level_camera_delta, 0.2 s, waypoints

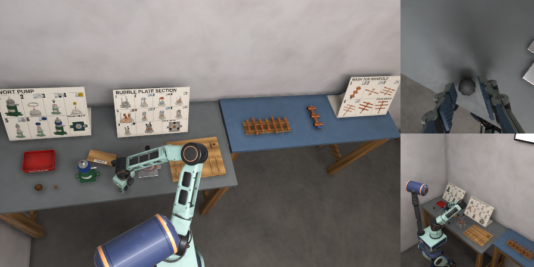R -121 1555 506, 0 100 -1, 54 0 84, 37. Base. Camera 1598, 16 86 48, 98 -18 0

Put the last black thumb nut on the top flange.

R501502500500500500500
